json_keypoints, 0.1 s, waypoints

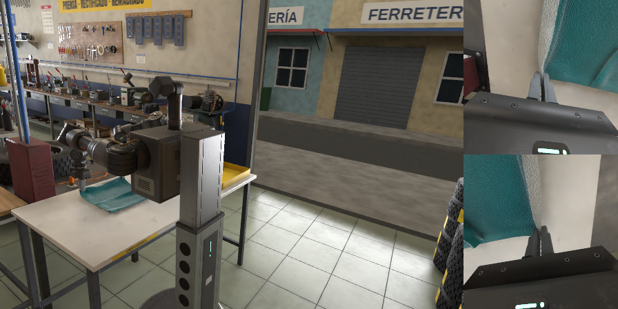R 640 -158 52, 2 0 -100, 100 0 2, 4. L 642 98 53, 1 0 -100, -100 0 -1, 4. Base. Camera -813 918 757, 50 -82 -29, -84 -54 7
{"right": {"points": [638.1, -158.3, 172.4, 627.8, -158.3, 52.3, 652.2, -158.4, 52.6]}, "left": {"points": [640.5, 97.5, 172.7, 629.9, 98.0, 52.5, 654.2, 97.9, 52.9]}, "base": [0.0, 0.0, 0.000]}

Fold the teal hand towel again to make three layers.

{"right": {"points": [622.6, -158.4, 191.9, 618.6, -158.2, 71.5, 640.7, -158.3, 72.7]}, "left": {"points": [623.6, 97.9, 192.5, 619.2, 97.9, 72.1, 642.0, 97.8, 73.4]}, "base": [0.4, 0.0, 0.000]}
